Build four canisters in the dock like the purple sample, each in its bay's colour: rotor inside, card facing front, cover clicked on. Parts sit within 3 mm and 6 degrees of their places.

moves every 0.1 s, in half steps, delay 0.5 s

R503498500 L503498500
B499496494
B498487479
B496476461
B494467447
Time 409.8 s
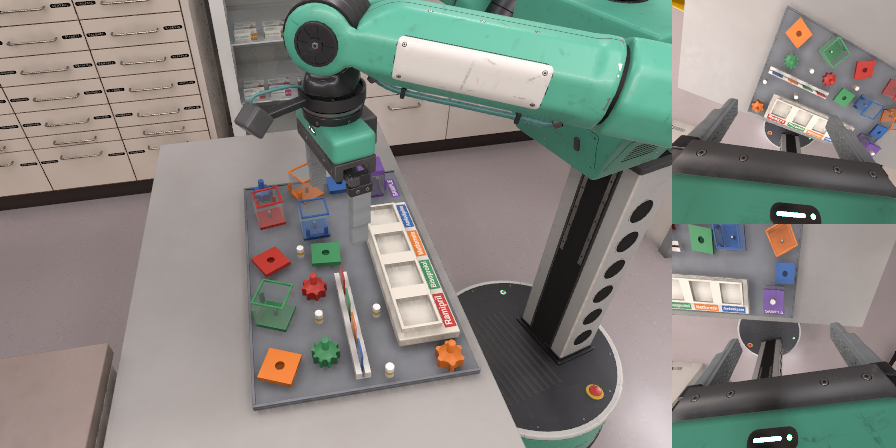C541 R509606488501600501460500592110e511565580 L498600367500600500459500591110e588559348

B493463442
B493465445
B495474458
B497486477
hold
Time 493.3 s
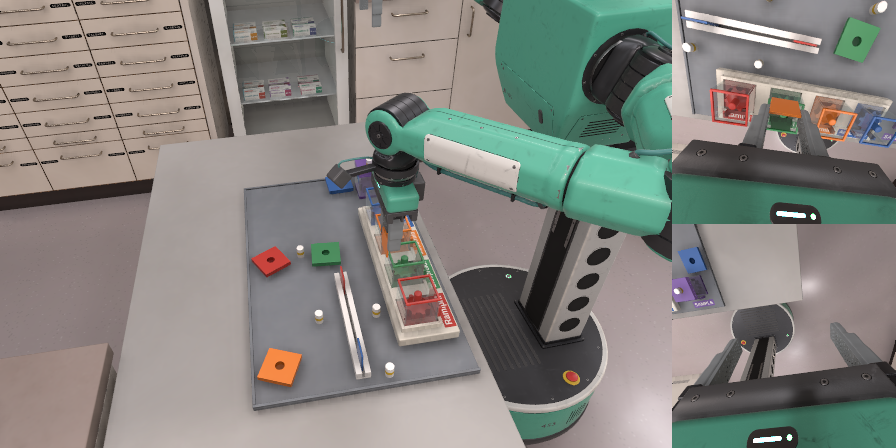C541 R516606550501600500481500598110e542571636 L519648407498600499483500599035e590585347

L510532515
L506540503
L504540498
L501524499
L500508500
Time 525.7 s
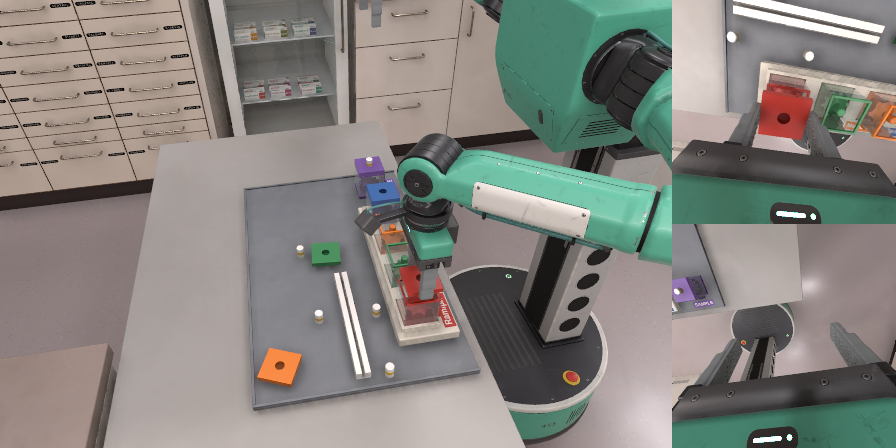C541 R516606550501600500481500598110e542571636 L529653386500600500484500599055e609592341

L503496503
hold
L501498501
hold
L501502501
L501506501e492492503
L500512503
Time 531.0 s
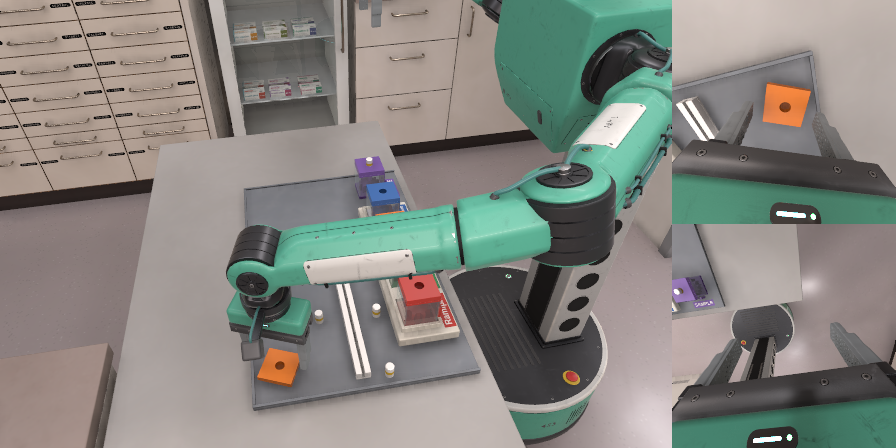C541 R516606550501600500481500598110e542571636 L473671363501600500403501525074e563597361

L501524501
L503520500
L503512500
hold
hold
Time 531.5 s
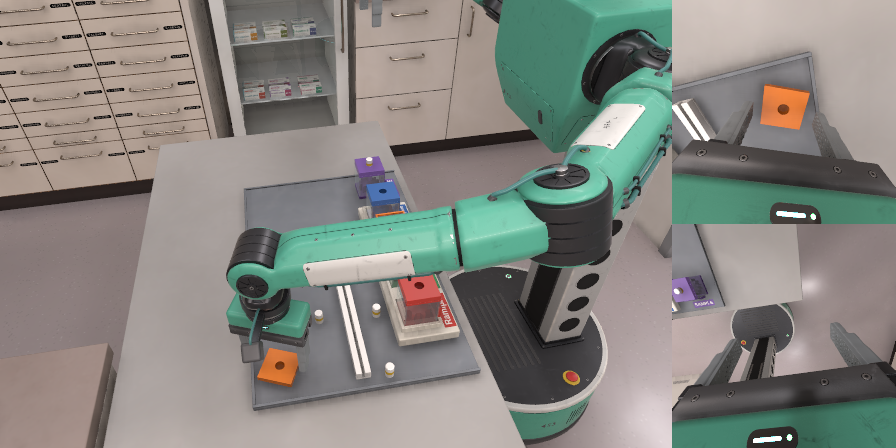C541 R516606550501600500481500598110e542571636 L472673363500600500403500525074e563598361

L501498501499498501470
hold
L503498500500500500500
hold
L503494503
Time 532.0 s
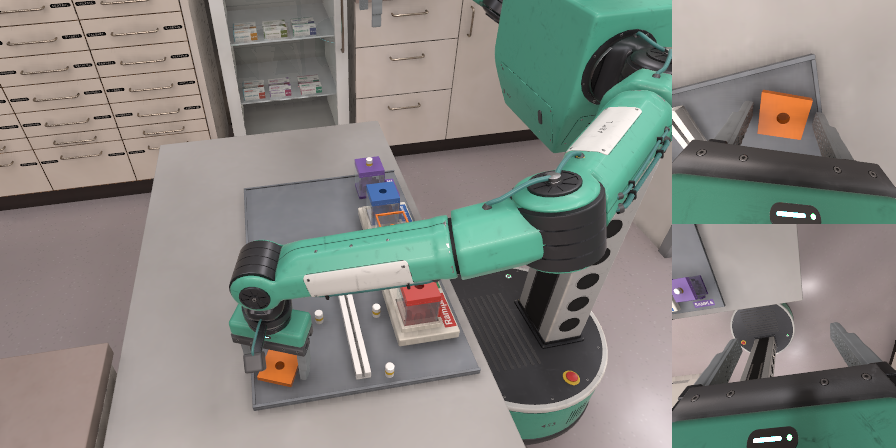C541 R516606550501600500481500598110e542571636 L472678363500600500403500525074e562600362

L503472503
L503444500
L506412503
L513396512500498500500
L531404537500494500500e524450487
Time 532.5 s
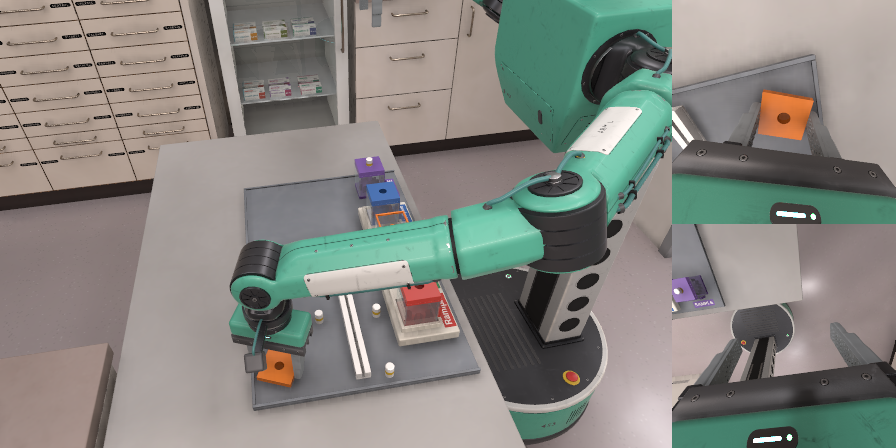C541 R516606550501600500481500598110e542571636 L472678363500600499403500524055e563600361

L547426561500488500500
L562460578501486499500
L569486584501484499500
L572498587501484499500
L572500590501484499500
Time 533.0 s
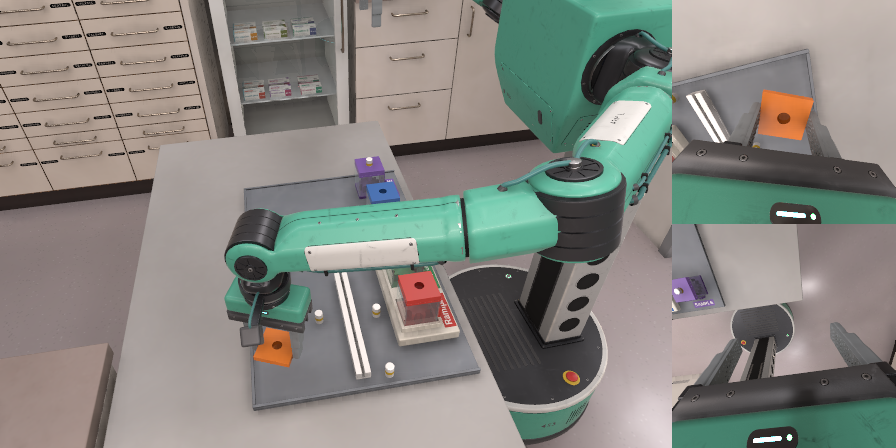C541 R516606550501600500481500598110e542571636 L473665363500600499403500524055e565593360

L570500589501484499500e515490492
L570500591501484499500
L570500591501484499500
L573500591501482499500
L572500590501482499500
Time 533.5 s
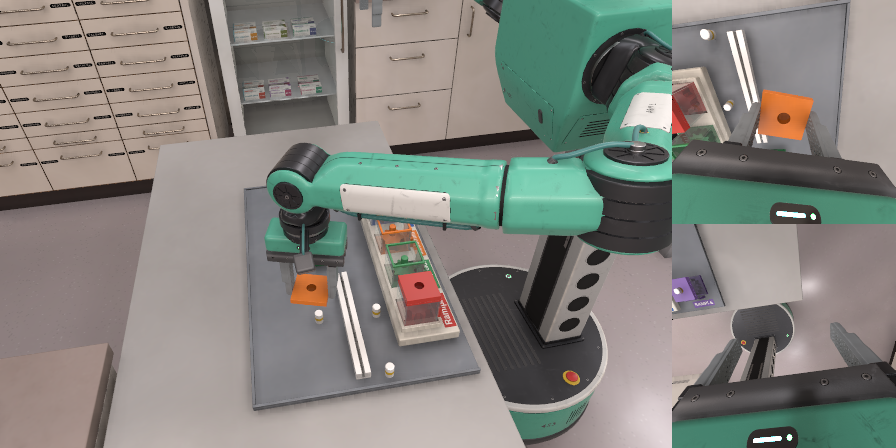C541 R516606550501600500481500598110e542571636 L488652383499600499401499512055e575586354

L572500590501484501500e489492509
L569500587501486501500e485484513
L563498579501486499500e481486515
L545498557501490499500
L526500533501494499500
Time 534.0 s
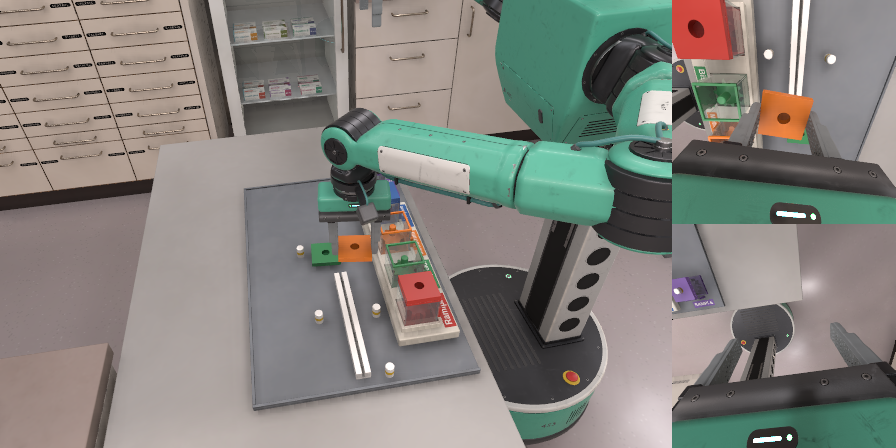C541 R516606550501600500481500598110e542571636 L505653406500600499400500497055e579584352

L512500514
hold
hold
hold
L501504499
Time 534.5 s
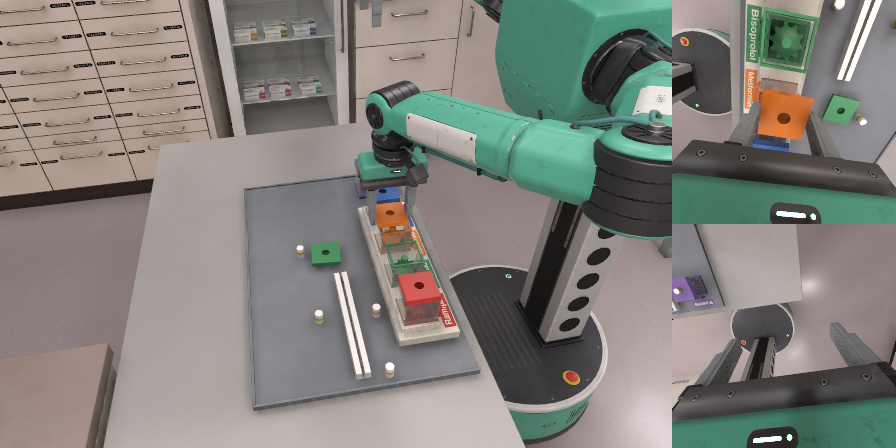C541 R516606550501600500481500598110e542571636 L520652426499600500401499485055e576581354

L501510499
L503516500501498501500
L503518500
L503516500
L503512500
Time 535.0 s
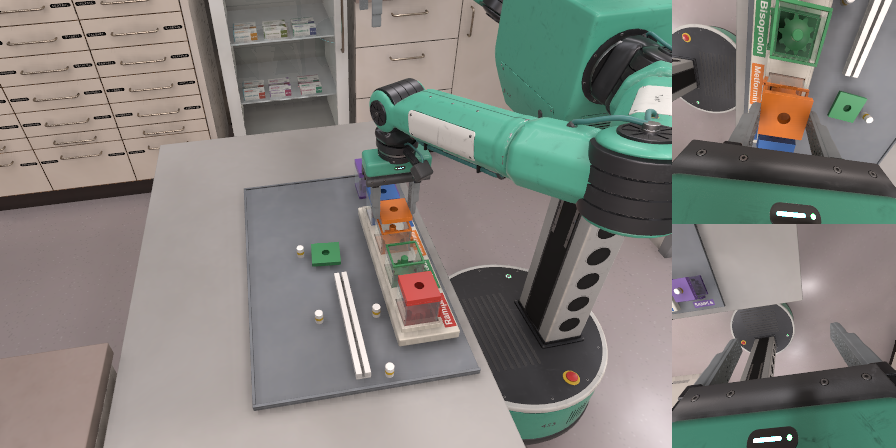C541 R516606550501600500481500598110e542571636 L522653428500600500401500483055e576581355

L503512500
L503512500
L503514500
L503516500
hold
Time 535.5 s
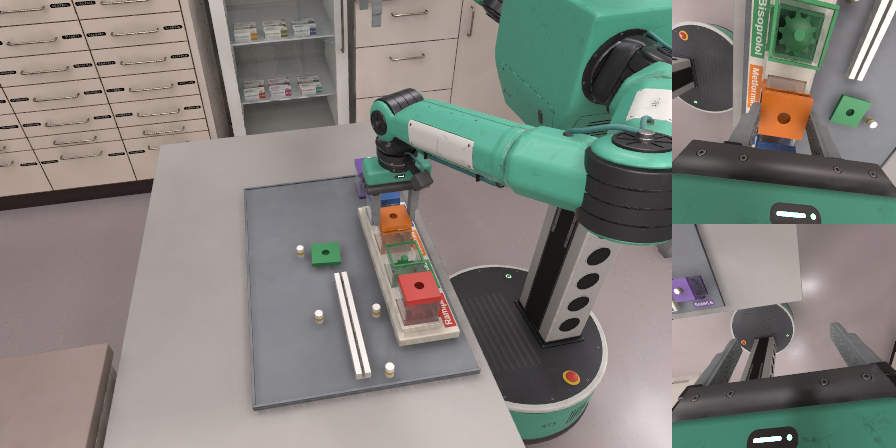C541 R516606550501600500481500598110e542571636 L522657428499600501402499483055e575583354

hold
L503508500
L503500500
hold
hold
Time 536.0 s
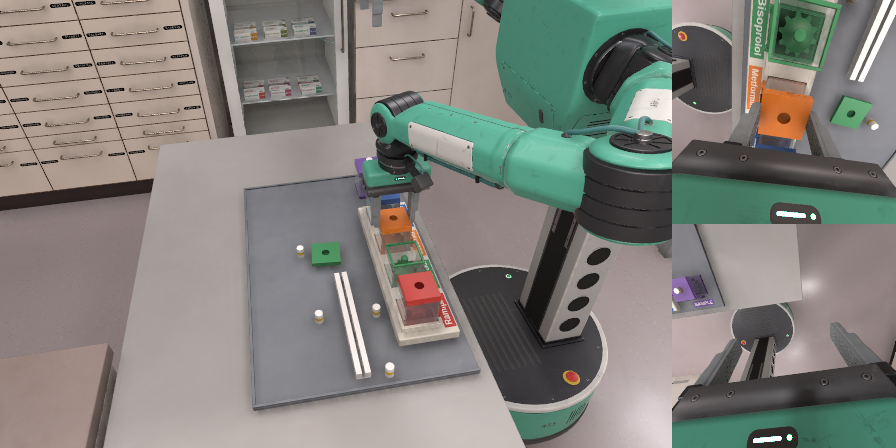C541 R517606550501600500481500598110e542571636 L522658428499600500402499483055e575584354

hold
hold
L501500501500500500511
hold
hold
hold
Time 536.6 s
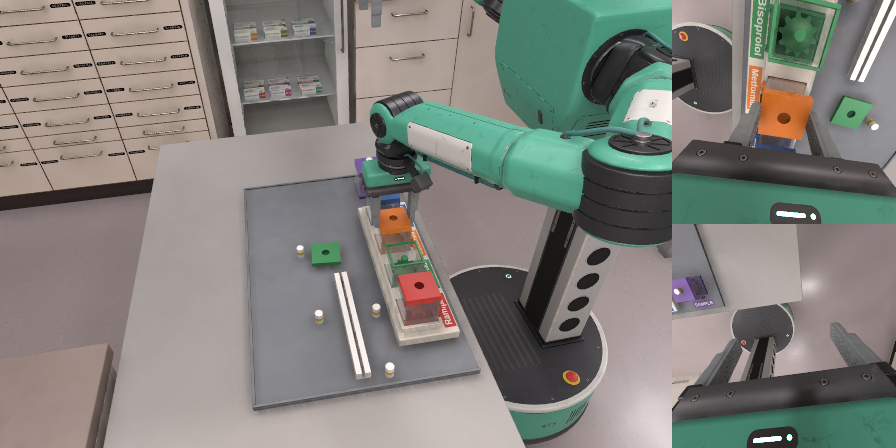C541 R516606550501600500481500598110e542571636 L522658428499600500402499483055e575584354

L503494500
L501474499
L499454499500506500500
L487454499500522500500
L475468501500542500504e486486512
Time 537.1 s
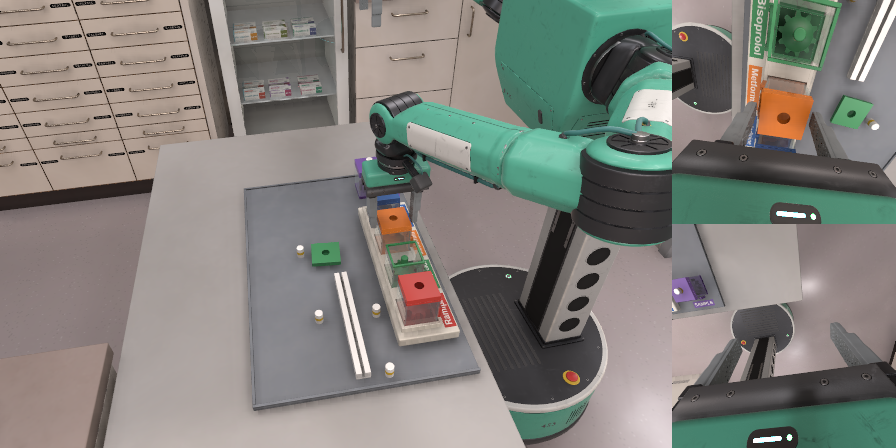C541 R516606550501600500481500598110e542571636 L521658428499600500402499483066e575584355

L456484500500566500500e475492518
L441496499500588500504e465502522
L433510498500600500500e458512527
L432526499499602501500
L432548499499604501500
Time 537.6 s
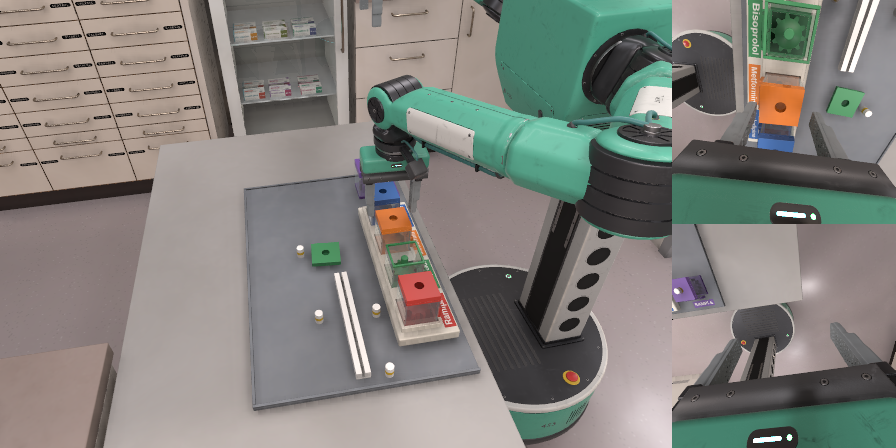C541 R516606550501600500481500598110e542571636 L520651428499600500401499489066e575582355

L435566499499602501500
L438576499501598501500e453544532
L443574499501586501500e460538531
L463556498500560503500
L482534499499532501500
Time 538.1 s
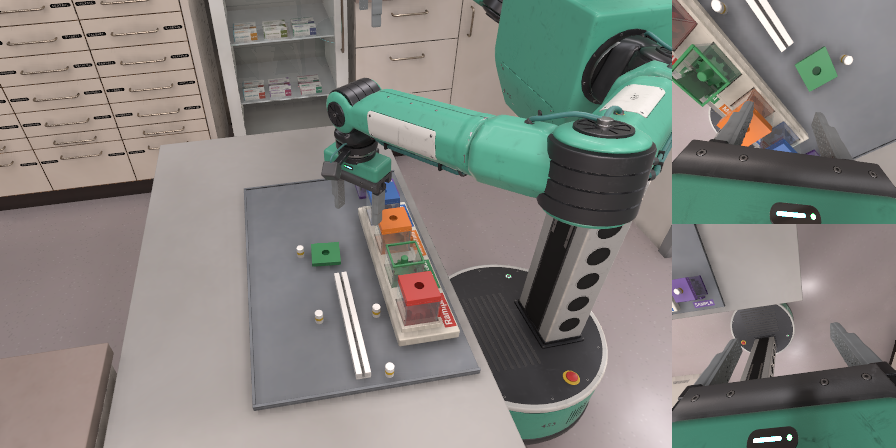C541 R516606550501600500481500598110e542571636 L503653427500600500426500568073e567583360

L494512500500514503500
hold
hold
hold
L501508499
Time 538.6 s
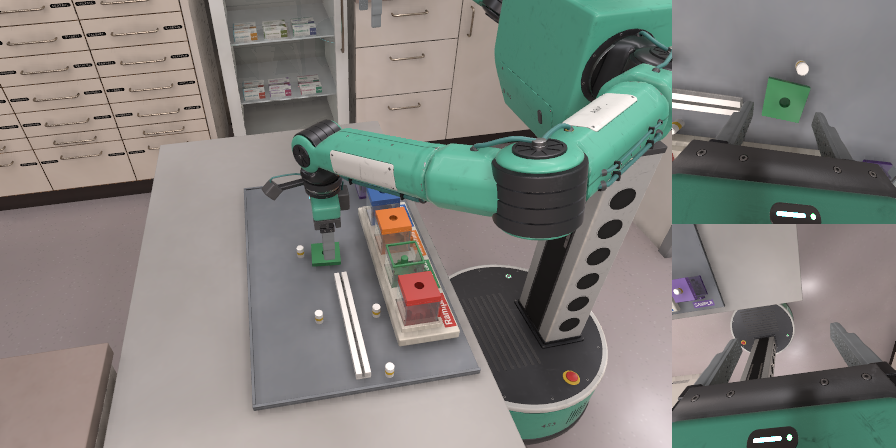C541 R516606550501600500481500598110e542571636 L489670427500600500489500599073e557593367

L501516499
L501524499
L501524499
L503520500
L503512500
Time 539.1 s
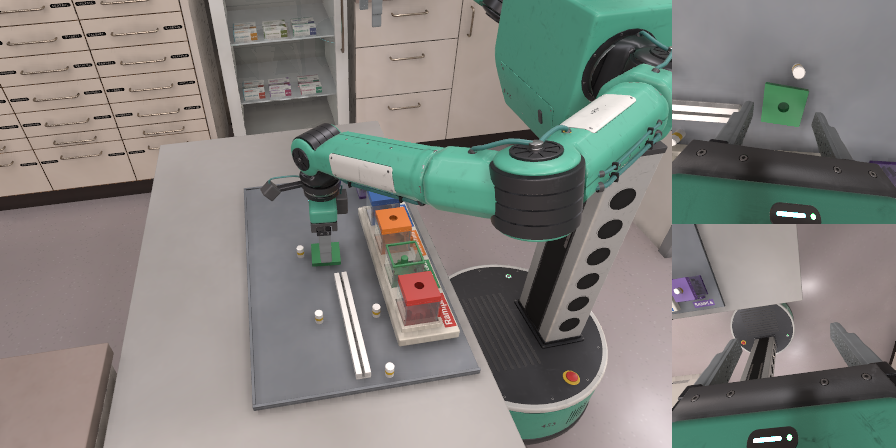C541 R516606550501600500481500598110e542571636 L489671427499600500493500600073e556594367

L503506500
hold
hold
L503498500500500500471
hold
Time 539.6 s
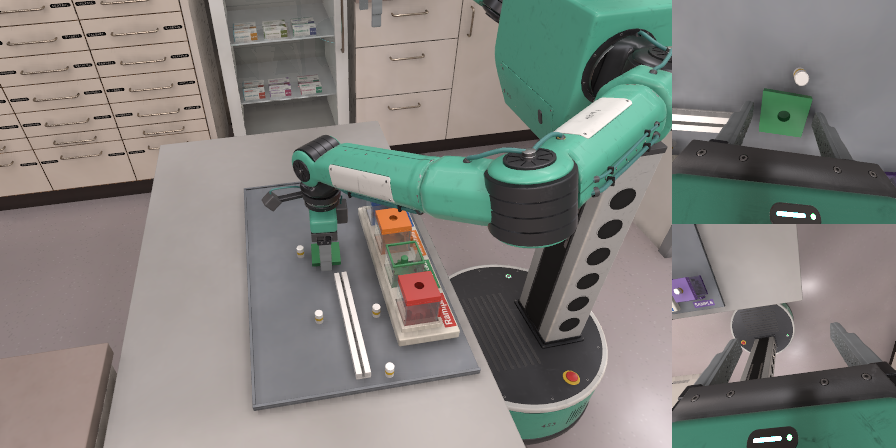C541 R516606550501600500481500598110e542571636 L489677427499600500492500600073e556596368

hold
hold
L501496499
L501484499
L501466499
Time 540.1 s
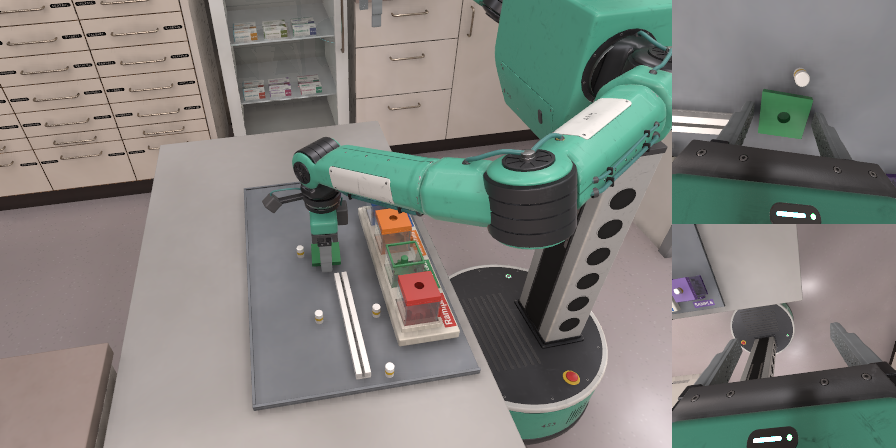C541 R516606550501600500481500598110e542571636 L489678427499600500492500600060e556597368

L504440498
L511420497500498500500
L532408484e528456479
L556412470499496499500e548456463
L574434457500494500500e565470451
L585460451501494499500e575484447
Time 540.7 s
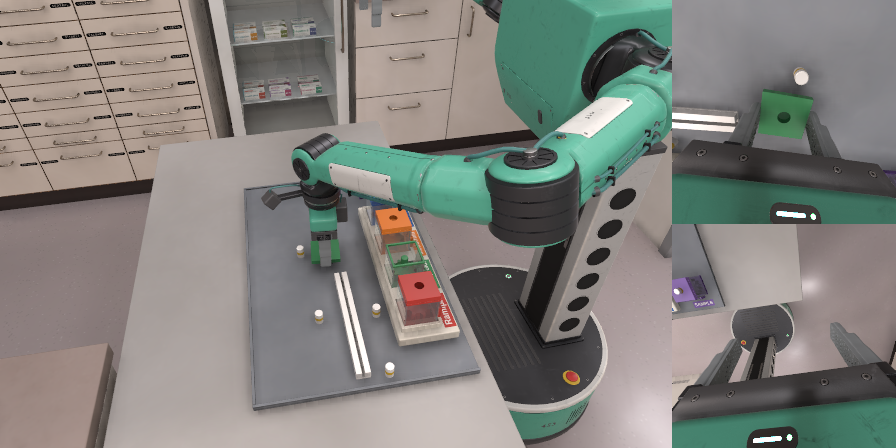C541 R516606550501600500481500598110e542571636 L489675427499600500492500600055e556595367

L589482449501494499500
L588494451499494499500
L586500452499494499500
L579500457501494499500
L561500467
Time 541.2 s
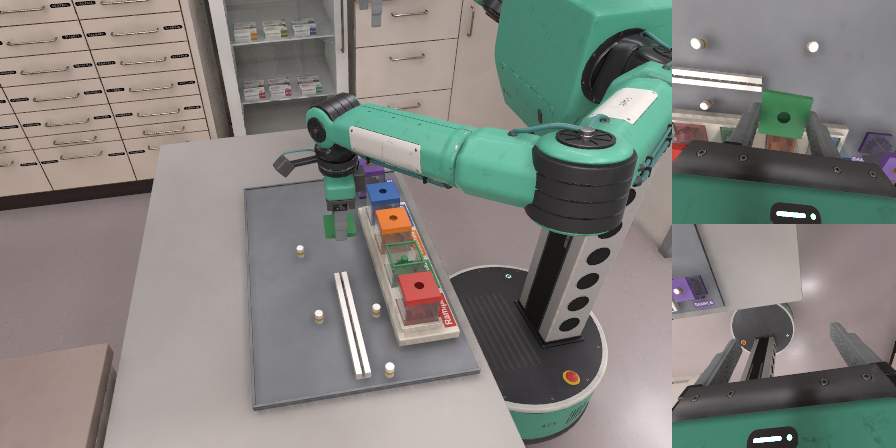C541 R516606550501600500481500598110e542571636 L499655422499600499489501599055e567586360

L536498482
L515498492
hold
hold
hold
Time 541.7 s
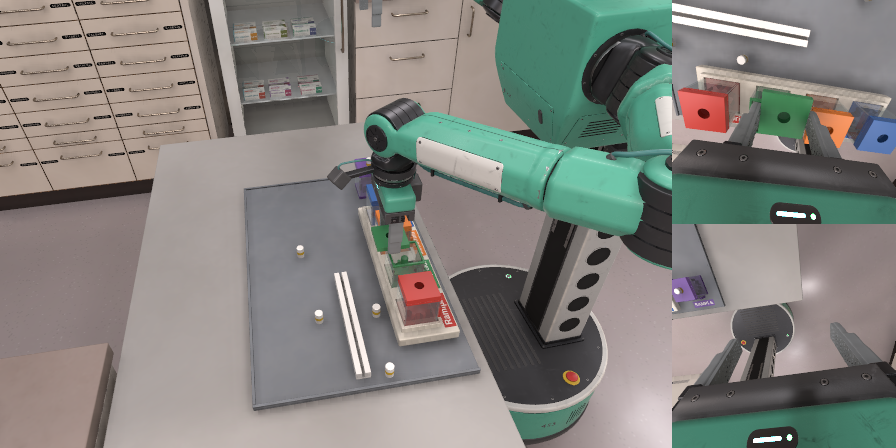C541 R516606550501600500481500598110e542571636 L520653409499600500484500599055e588587347

L503504500
L503510500499498501500
L503516500
L501516501
L501514501
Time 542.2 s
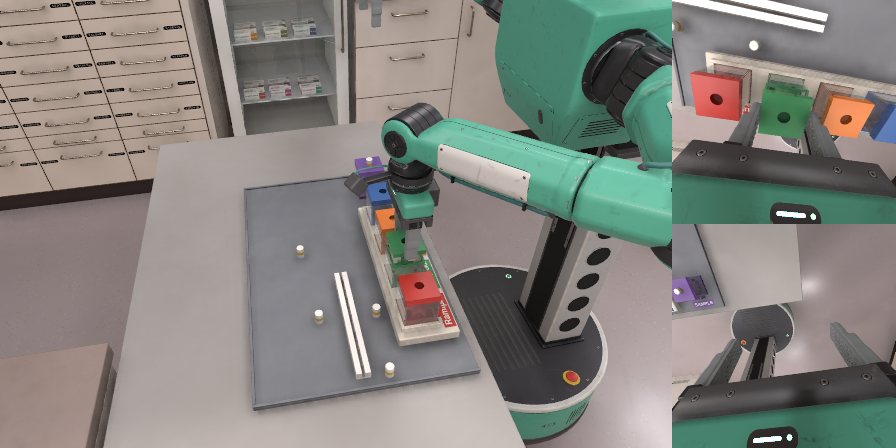C541 R516606550501600500481500598110e542571636 L525653407500600500484500599055e593588345

L501512501
L503512500
L503512500
L503514500
L503516500
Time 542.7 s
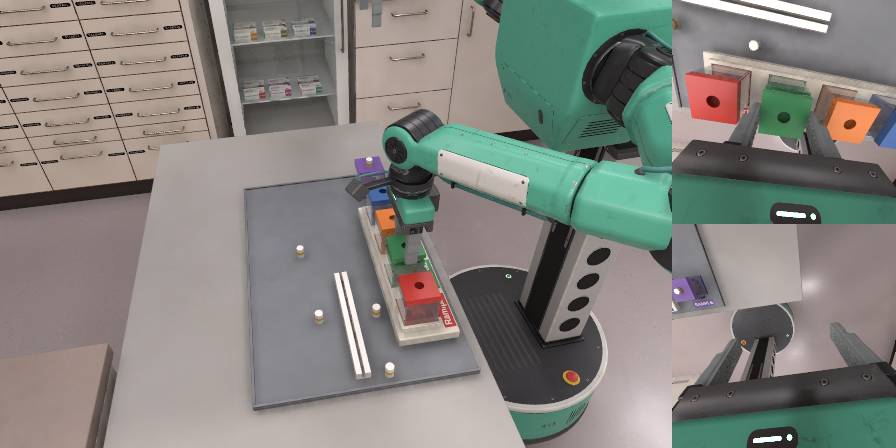C541 R516606550501600500481500598110e542571636 L525656407499600500483500598055e593589345

L503516500
L503514500
L503508500
L503500500
hold
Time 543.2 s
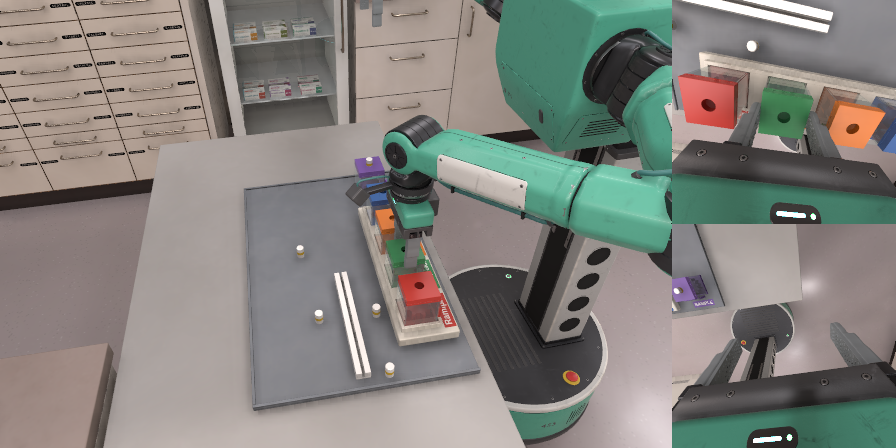C541 R517606550501600500481500598110e542571636 L525658407499600499483500598055e593590345

L503500500500500500500
hold
hold
L503500500500500500511
hold
hold
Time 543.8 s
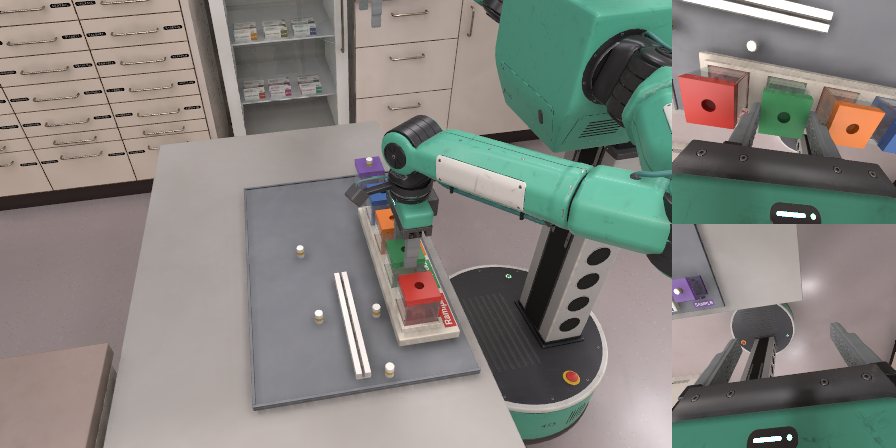C541 R516606550501600500481500598110e542571636 L525658407499600500483500598055e593590345

hold
L501494501
L501478501e497486503
L500464500500500500496
L493466490
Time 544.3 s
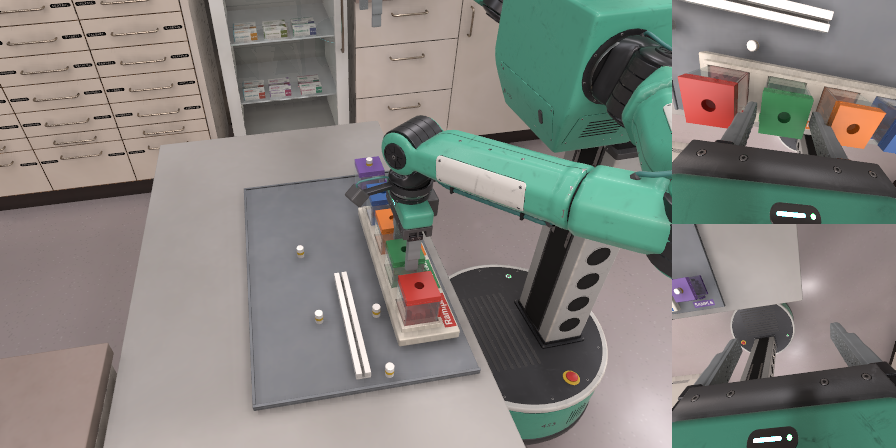C541 R516606550501600500481500598110e542571636 L525658407499600500483500598066e593590345

L487480479500500500477
L474490464
L463498452500500500491
L459512445
L459530447
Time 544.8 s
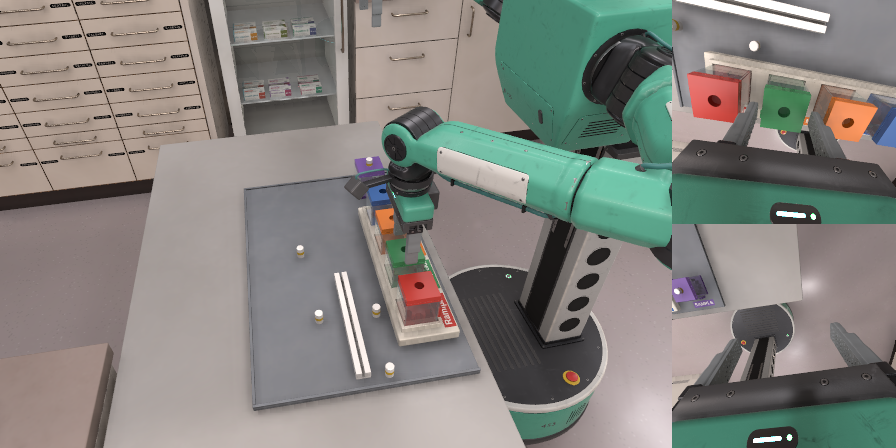C541 R516606550501600500481500598110e542571636 L525653407499600500483500599062e593588345

L468560458
L478580471e482520505
L490576485
L497554494
L503528500
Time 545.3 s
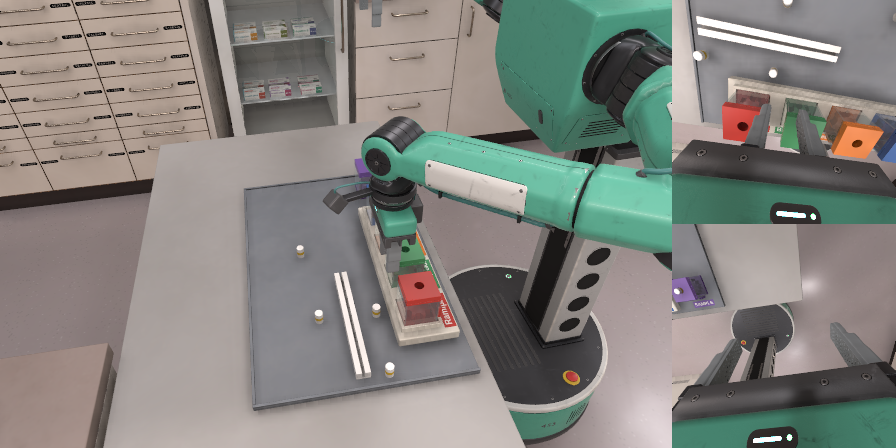C541 R516606550501600500481500598110e542571636 L516653395500600500483500598032e593588345

L504508501
hold
hold
L501506501
L501514501
